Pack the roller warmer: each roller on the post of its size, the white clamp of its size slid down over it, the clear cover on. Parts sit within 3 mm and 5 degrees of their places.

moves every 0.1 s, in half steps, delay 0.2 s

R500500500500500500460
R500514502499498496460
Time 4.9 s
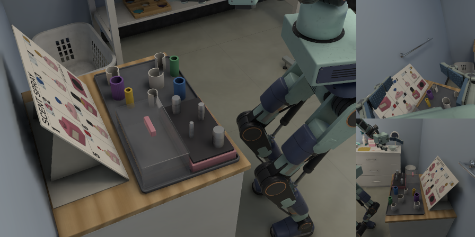C544 R499600468407513534535511593138e595532501

R499538506498496488460
R495564509499492478460
R491586509498488470460
R487600508497486466460
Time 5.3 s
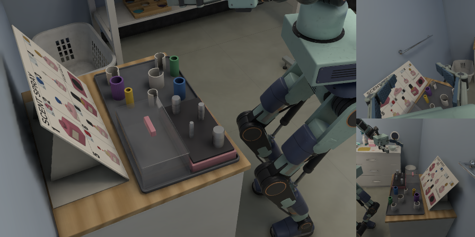C544 R499606468407519532534510594114e595532501

R482602502497486464460
R482602504497486464471
R485600508495486464500
R490600515495488464500
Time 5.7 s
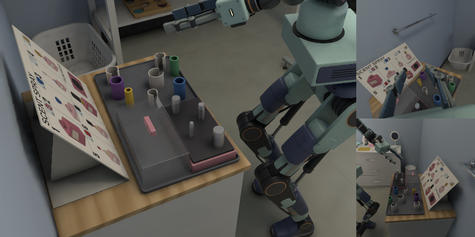C544 R495627470412542522526504596056e593532501

R493602521497486464500
R500600526497486464500
R506600531497486464500
R512590531496488468500
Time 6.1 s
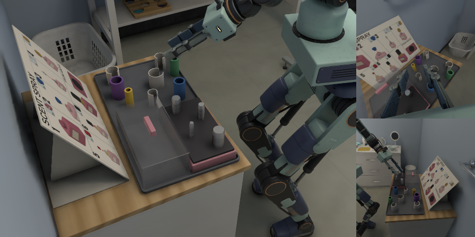C544 R493649473424564513517500598049e587533498

R516574526496490474500
R513546518498494482500
R507518507
hold
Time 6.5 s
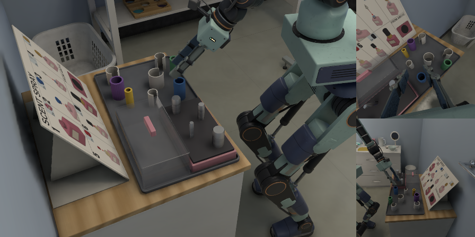C544 R496667479439579506509500600049e578535496

hold
R498504500
R499518506
R499536510502500500500
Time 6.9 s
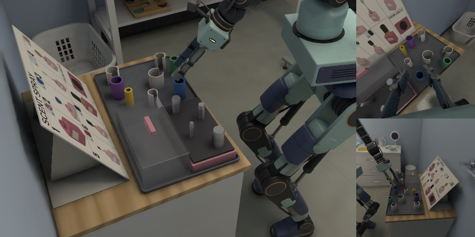C544 R497668480440580505509500600049e577536495

R501554508
R500562502
R502554500
R502540500
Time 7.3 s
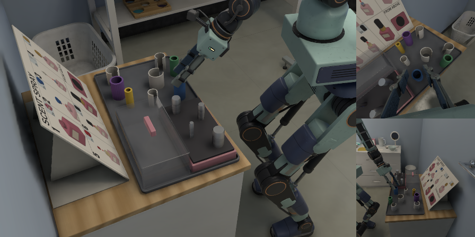C544 R497677481441580506509499600049e569539492

R502520500
hold
hold
hold
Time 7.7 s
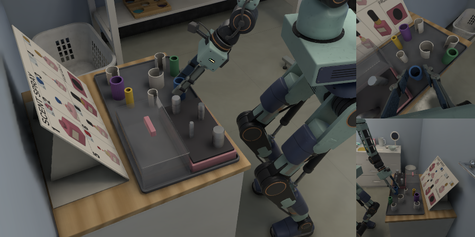C544 R497684481440580506509499600049e560544489

hold
R500500500500498500480
hold
hold
hold
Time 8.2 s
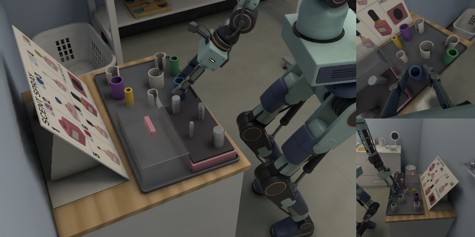C544 R497684481440580505508499600046e560544489

hold
hold
R498488498500500500493
R495466497500496500500
R495438491500488500500
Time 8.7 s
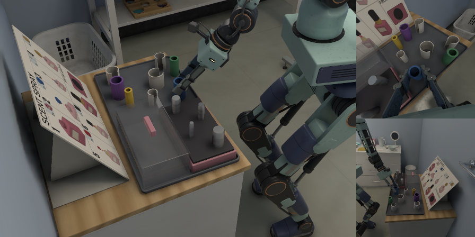C544 R497684481440580505508499600034e559544489

R498416482500482500500
R502412467500478500500
R501418447500476500500
R498436428500476500500
